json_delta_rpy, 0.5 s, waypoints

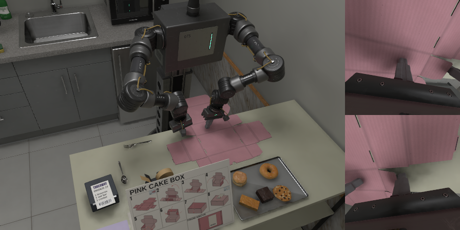R 378 -164 18, -1 21 -98, 2 -98 -21, 0. L 375 -13 18, 1 -21 -98, 2 -98 21, 0. Base. Camera 1263 -662 1194, -63 31 -71, 39 92 5

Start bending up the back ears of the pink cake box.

{"right": {"position": {"x": 38.6, "y": -27.8, "z": 84.2}, "rotation": {"roll": -4.9, "pitch": 0.2, "yaw": -4.0}}, "left": {"position": {"x": 36.5, "y": 28.8, "z": 84.3}, "rotation": {"roll": 5.0, "pitch": 0.2, "yaw": 0.0}}}
